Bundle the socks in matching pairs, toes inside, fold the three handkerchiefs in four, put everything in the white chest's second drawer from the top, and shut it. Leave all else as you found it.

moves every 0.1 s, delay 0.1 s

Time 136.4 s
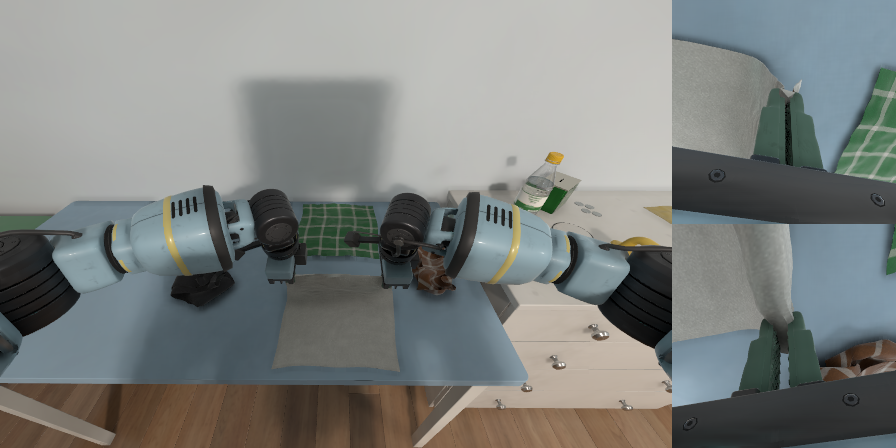C540 R530618339500598521502479598008e596562291 L475617341500598521502479598002e408558294 E500540

R499493482507500500500 L499493481507500500500
R499495481507500500500 L498495480507500500500
R499496480507500500500 L499496480508500500500
R499498480507500500500 L499499479508500500500
R499500480508500500500 L499500479507500500500
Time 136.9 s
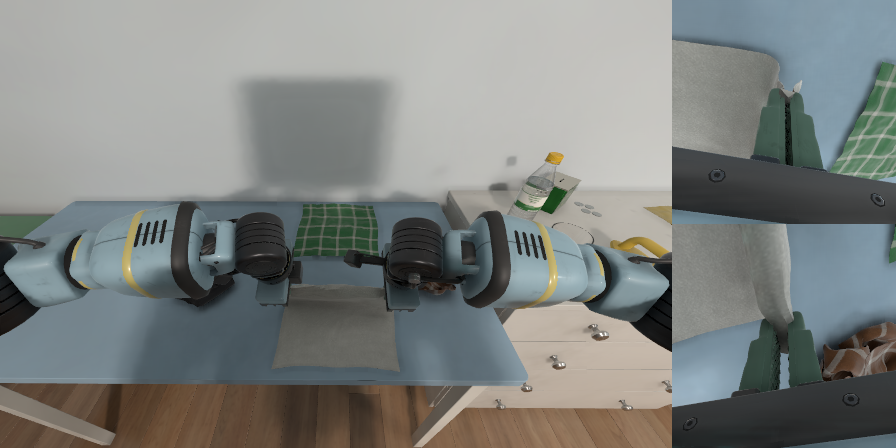C540 R529614328500594534502466594008e602562288 L474614331500594535502465594002e400557291 E500540

R499502480508500499500 L498502480507500500500
R499503481507500499500 L499503480508500500500
R499506482507500500500 L499506481508500500500
R499507483508501500500 L499507482507500500500
R499509483508500500500 L499509483507500500500
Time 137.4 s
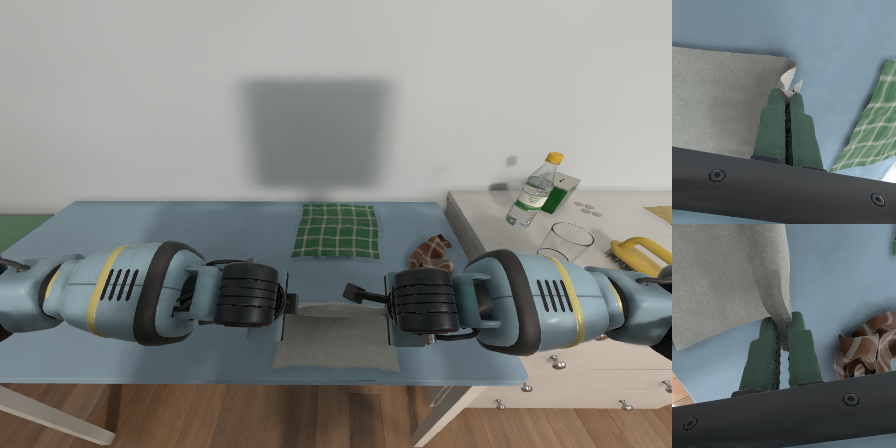C540 R528616318501588548502452588008e604565286 L473616320501588547502453588002e397559289 E500540

R499511484507500500500 L498511484508500500500
R500513486507500500500 L498514485508500500500
R499514488507500500500 L499515487508500500500e501511498
R499516491506500499500 L500516490506500500500
R500517493505500499500 L500516493505500500500
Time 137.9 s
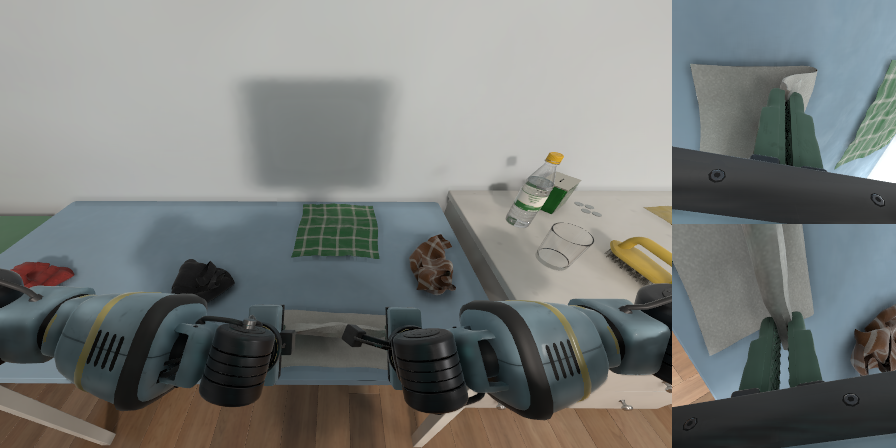C540 R528622311501581559502441581008e604571284 L473622313501580560502440580002e396566287 E500540

R500517495504500500500 L500517494504501500500
R500516496504500500500 L500515495503501500500
R500510498 L500510497502500500500
hold
R500500500
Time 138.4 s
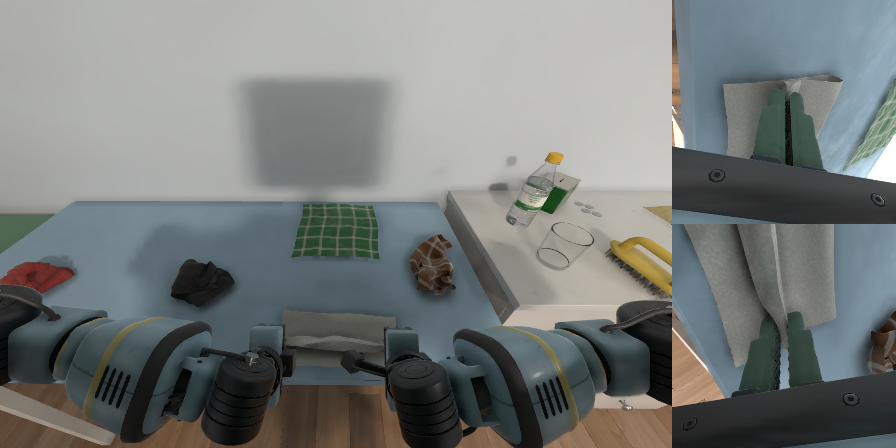C540 R528630309502576564502436576008e602577283 L473629310501577564502436577002e397571285 E500540

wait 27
R500499501 L500499502500500500510
R500498502500500500510 L500498503500500500514
R500497503500500500508e500494503 L499498504
R500497504500500500513 L500498503500500500508
R500498503 L500497503
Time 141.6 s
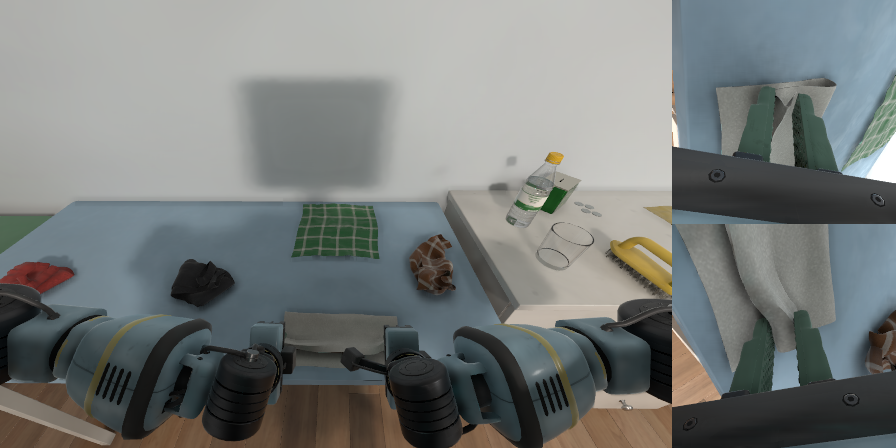C540 R528629309502577564502436577016e602576283 L473628311501577564502436577016e397571285 E500540

R500498503500500500511 L500497503500500500508
R500497503 L500497503
R500497503500500500508 L500498503500500500508
R500498503 L500498503
R500498503 L500497503
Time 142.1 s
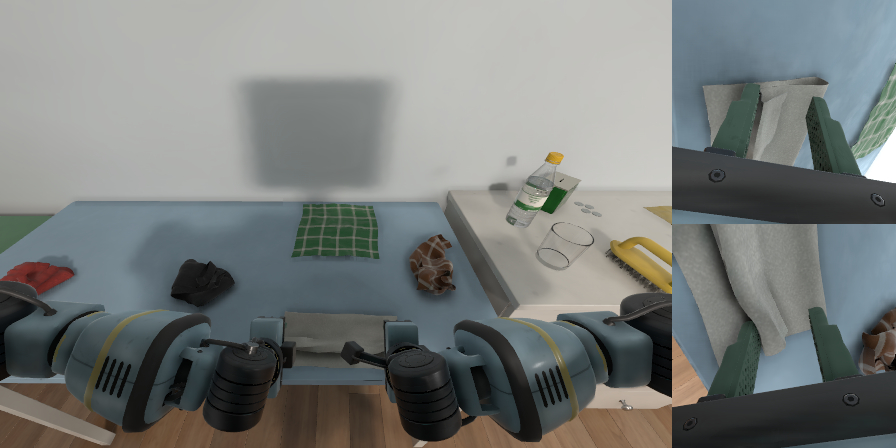C540 R528627311502577564501436577040e602575284 L473627313501577564502436577039e397570286 E500540

hold
R500499501
hold
hold
hold
R500501501494500500504 L501501501495500500504
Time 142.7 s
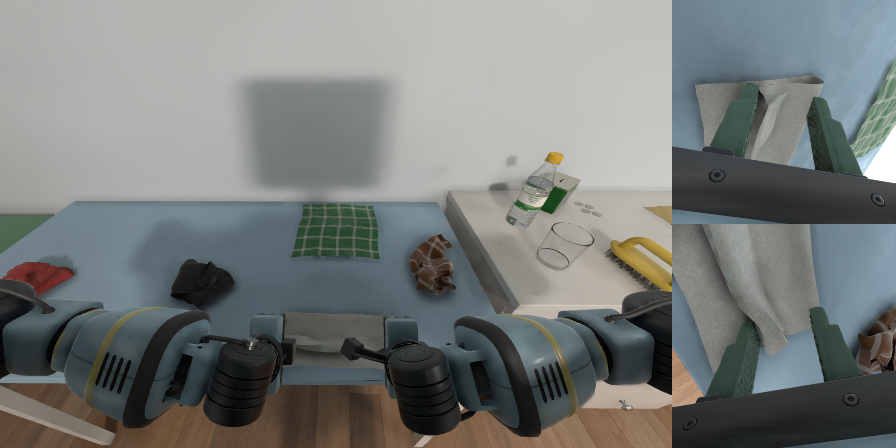C540 R528627312502577564502436577040e602574284 L473626314501577564502436577039e396569286 E500540

R499502501488500500508 L502502501489500500508
R498502502486500501500 L502502501486500500500
R497502502486500501504 L502502500486500500504
R497501502486500500500 L502501500486500500500
R498501501486500500504 L502500500486500500504e503490505
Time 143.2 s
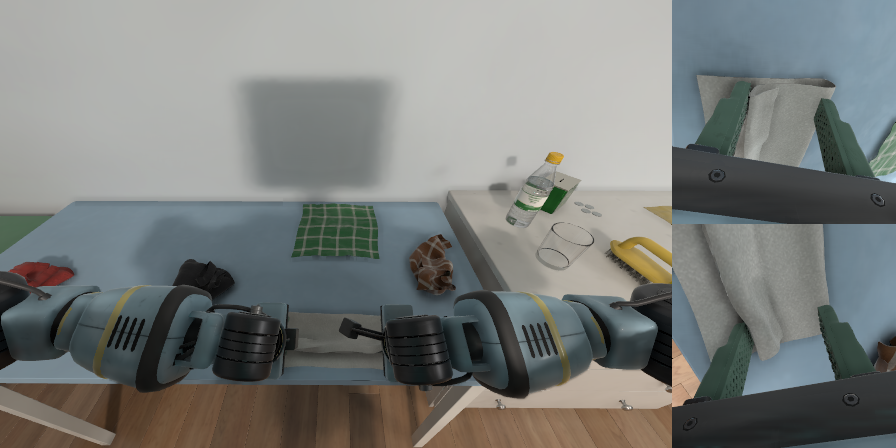C540 R527628313501589546502454589052e603572285 L473627314501589546502453589051e397567287 E500540

R498502501486500501500 L503500500486500500500
R497502501486500501500 L503501500486500501500
R496504502484500500500 L503504501485500500500
R496507501482500500500 L503507501483500500500
R496508501482500500500 L504509501481500500500
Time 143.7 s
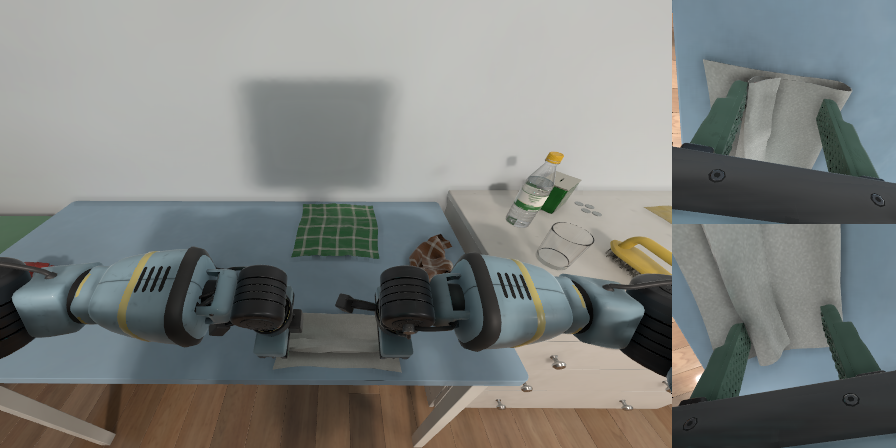C540 R525629313501598520502480598056e600570287 L475628314501598521502479598055e399563289 E500540

R496508500483500501500 L504508501482500500500
R497504498489500501500 L503505497489500500500
R499501494 L501502494
R500500492 L500500492
R500501491 L499500492
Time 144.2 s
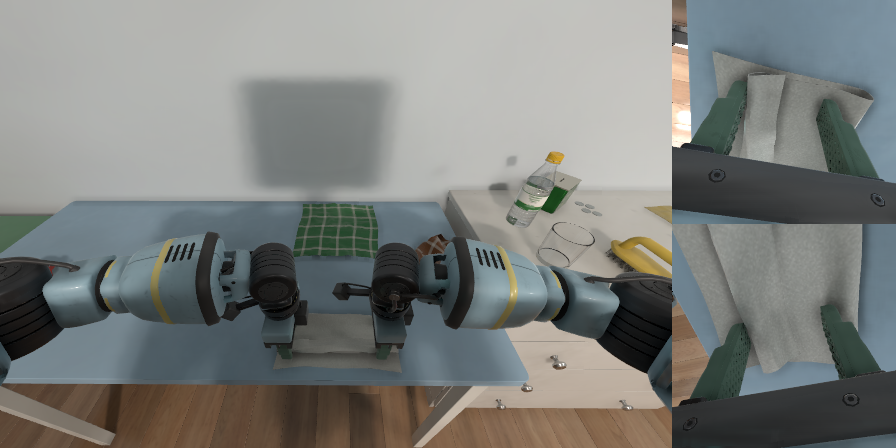C540 R524631312499600500502500600056e597571288 L476631312500600500502500600055e403565290 E500540

R500501492e501498500 L499500492
R500501493 L499501492
R500500493 L500501492
R500500492 L500500492
R500500492 L500500492
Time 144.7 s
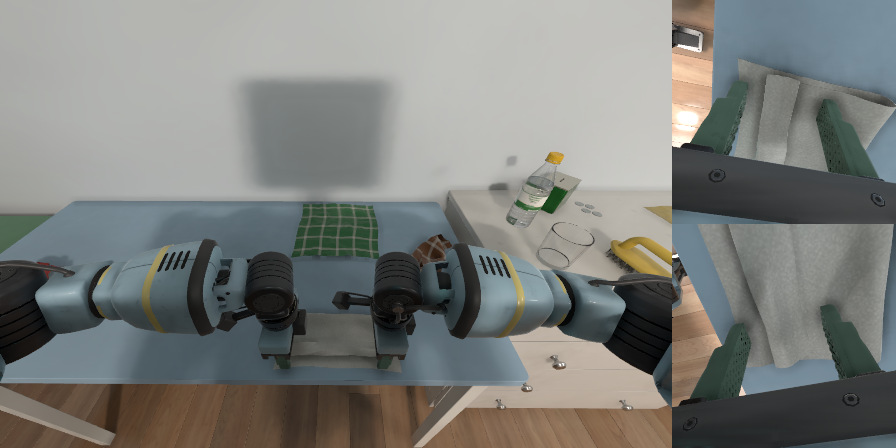C540 R524632308499600500503500600056e598571288 L476631308500600500502500600055e402566290 E500540

R500501492 L500500492
R500501492 L500501493
R500500492 L500500493
R500500492 L500500492
R501500492 L500500491e500497500
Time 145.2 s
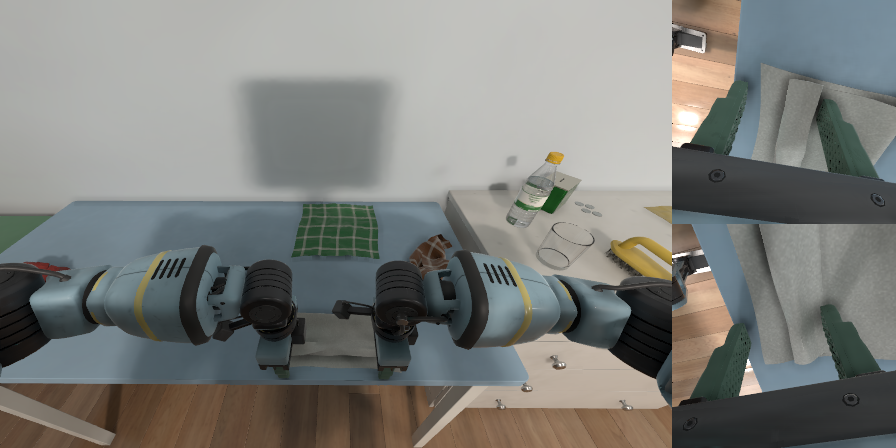C540 R524632303499600500503500600056e598571287 L476631304500600500502500600055e401566289 E500540

R500500492 L500501491
R500500492 L500500492
R500501492 L500501492
R500500492 L500500492
R500500491 L500500492
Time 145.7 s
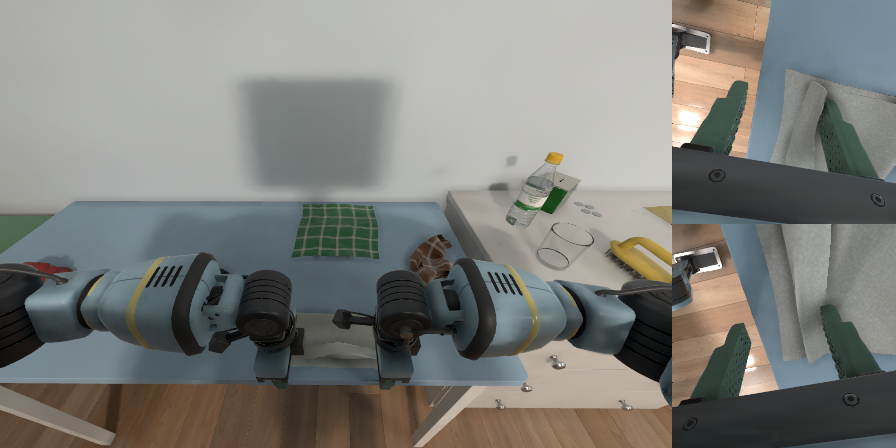C540 R524632299499600500503500600056e599572286 L476632300500600500502500600055e400566289 E500540

R500500491 L500500492
R500501492 L500500492
R500501492 L500500492
R500500492 L500500491
R500500492 L500500491
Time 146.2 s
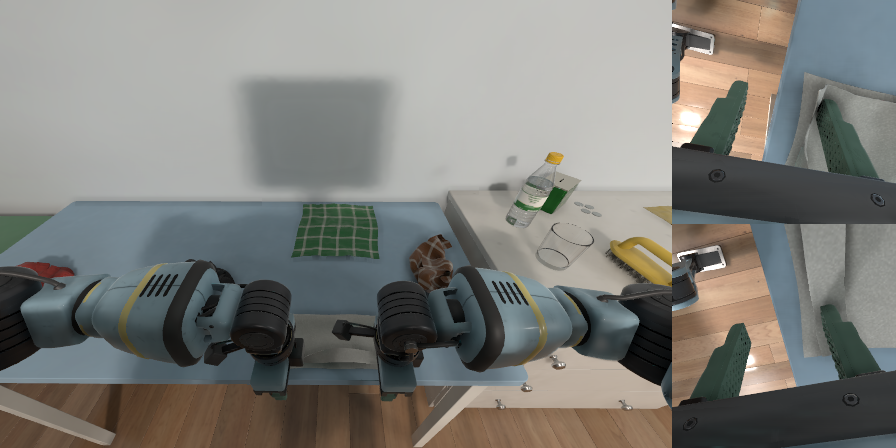C540 R524632295499600500502500600056e600573286 L476632295500600500502500600055e400567288 E500540

R500500492 L500500492
R500500492 L500500493
L500500496
R500500499 L500500498
R500500500
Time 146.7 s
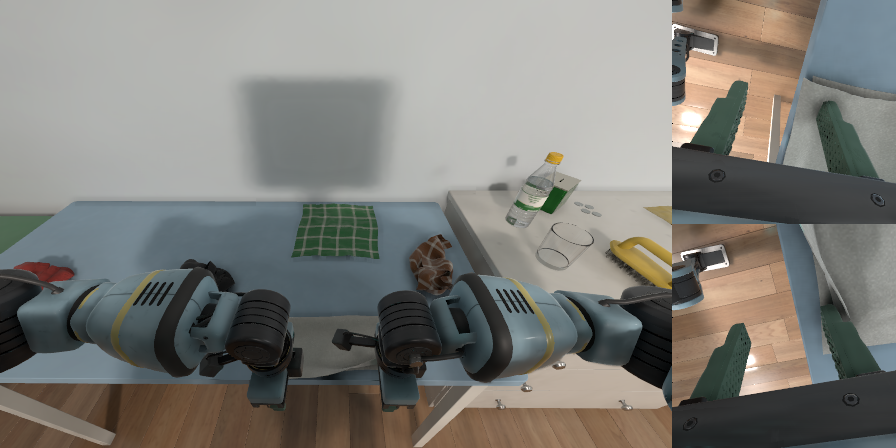C540 R524633291499600500503500600056e600574285 L476632292500600500502500600055e399568288 E500540

hold
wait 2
R502491500 L500491500
R504483502500500499500 L499482501
R504485511 L495480503
R502495519 L491485505
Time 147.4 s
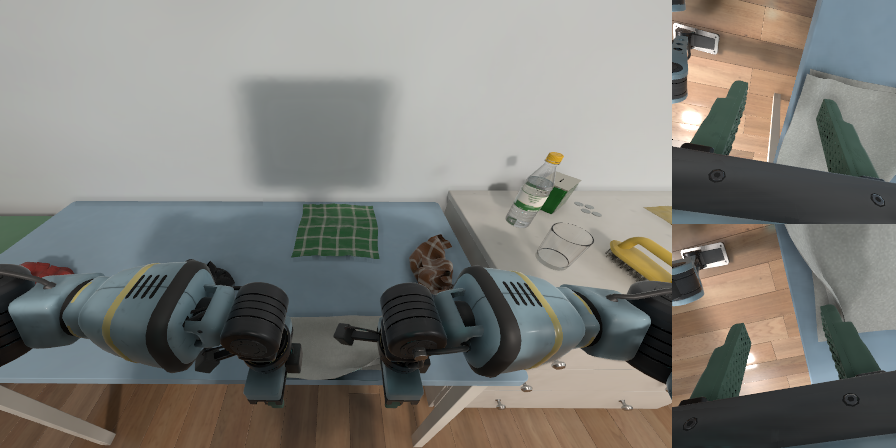C540 R525628292500600500502500600056e601572286 L476627292500600501502499600055e399566288 E500540

R501498524 L489486506
R501500522 L487486506
R501504514 L481484508499494501500
R500509505 L475483511500488501500
R500512501 L471483512500485500500e476485486
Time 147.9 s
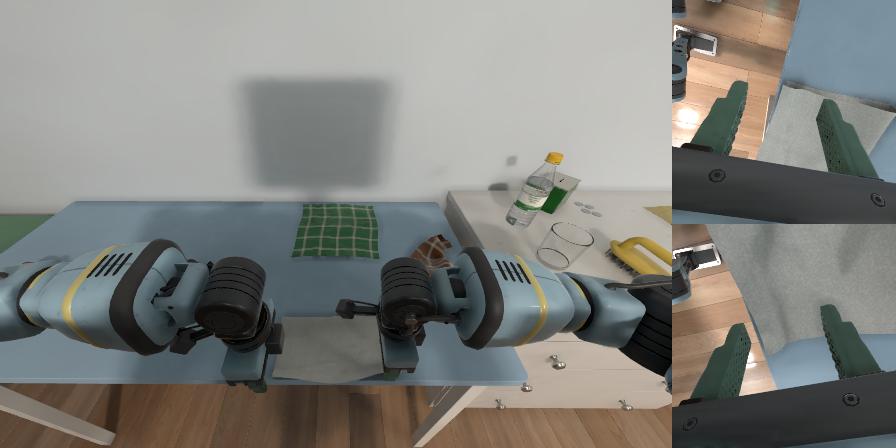C540 R525628302500600500503500600056e600570287 L468619296500600500496500600055e393561286 E500540

R500511499 L472484511500485500500
R500507495 L477488511500484500500
R500502492 L484494510500484500500
R500500490 L487497509500484500500
R501500490 L487497508500484500500
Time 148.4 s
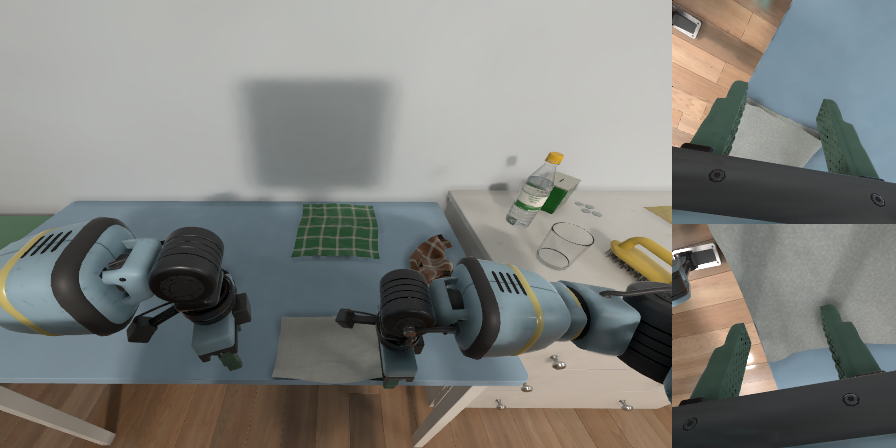C540 R525632299500600500502500600056e600572286 L456612301500600500468500595055e382555279 E500540

R500500489 L487497508500484500500
R500500489 L486497508500484501500
R500501489 L487496508500484501500
R501501490 L487496509500484500500
R500500490e501498500 L487497509500484500500
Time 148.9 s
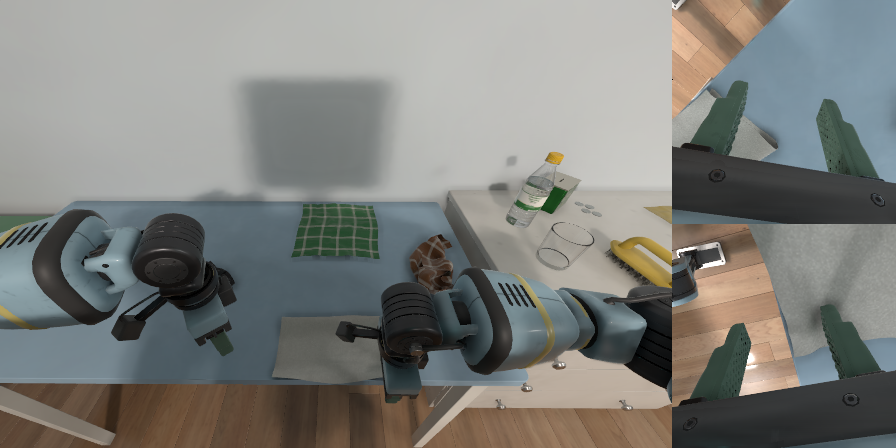C540 R525632294500600500503500600056e601573285 L449610306500600500441500581055e378554276 E500540

R500500490 L487497508500484500500
R500500490 L487497508500485500500
R500500489 L487497508500485500500
R500500490 L487496509500484500500
R500498491 L487497508500485500500
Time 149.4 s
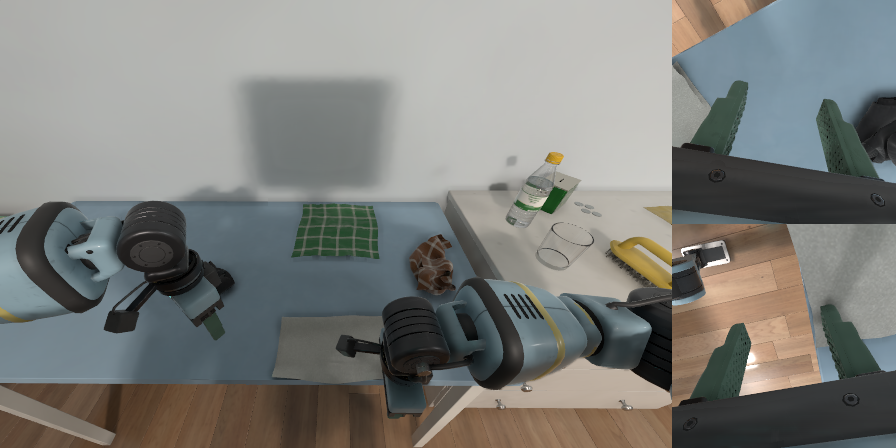C540 R525632288500600500503500600056e602573285 L442609310500600500420500560055e375554272 E500540

R502487495 L492498505500491500500
R505476501499499500500 L497499502500496500496
R516474511499493500500 L500500500500492500500e501497501
R529478519500486500500 L500500500500486501496
R535479522500482500500 L501500500500483501500
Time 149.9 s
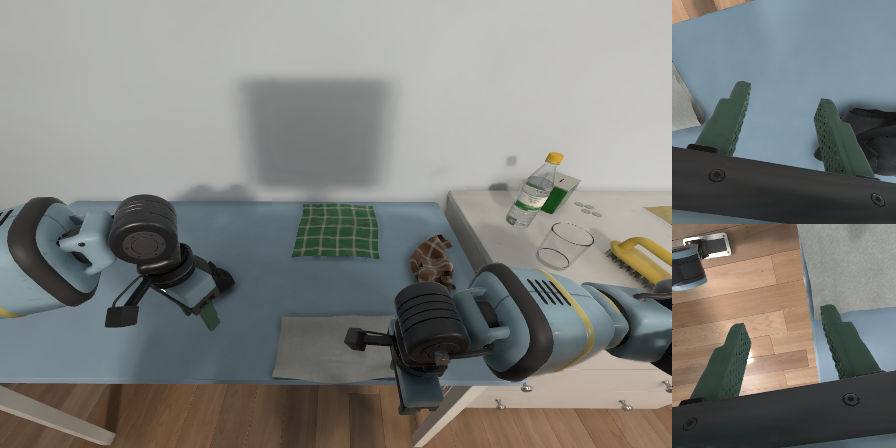C540 R530623289500600500496500600056e605569284 L439608312500600500410500544048e374553271 E500540

R535480522500481500500 L501500500501483500496
R534480523500482500500 L500500500501483500500
R535480523500482500500 L500500500500482500496
R535480523500482500500 L500500500500482500500
R533482522500483500500 L500500500500484500500
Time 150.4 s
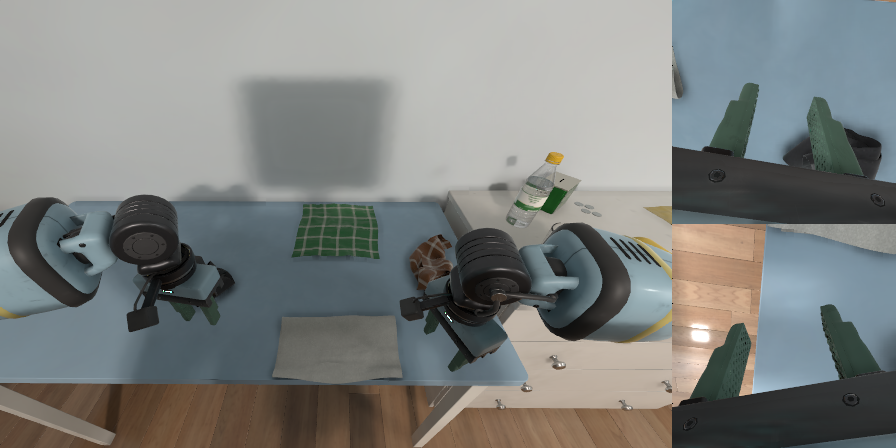C540 R549612301500600500462500593056e620559276 L439608312500600500401500513040e374553271 E500540

R520489513500489499500 L500500500500490500500
R507496504
hold
R499500500500500500500
R500500500500500500497 L503501500500500500503
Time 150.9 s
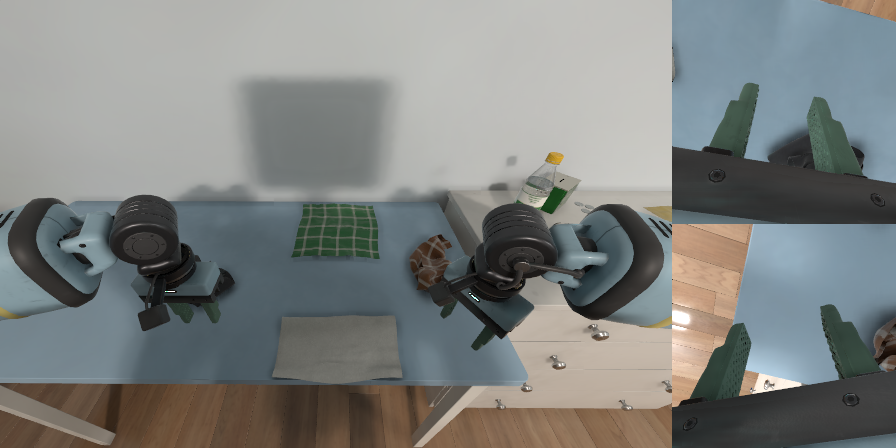C540 R556608306500600500451500587056e625555272 L439608312500600500400500501040e374554271 E500540

R506500502 L520504499e512500513
R511501504500500500494 L539508499500501500503e524503525
R514501505 L549509500
R515501505500500501491 L550509500500500500504
R514500505 L548509499
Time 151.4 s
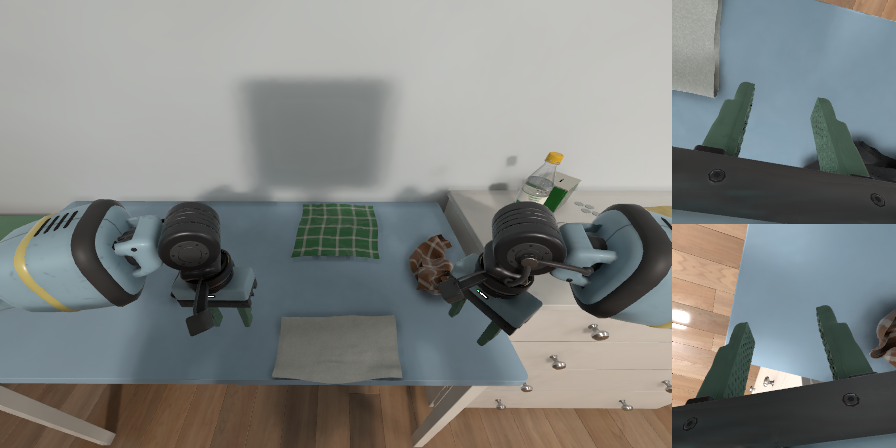C540 R561608307500600500450500587047e626555269 L455611312500600500400500501050e382555279 E500540

R514500505500500500497 L548510498500500500503
R513500505 L548509499e540506522
R514500505 L549509500500500499503e542505520
R514500505 L549509500e543506517
R513500504 L547511499
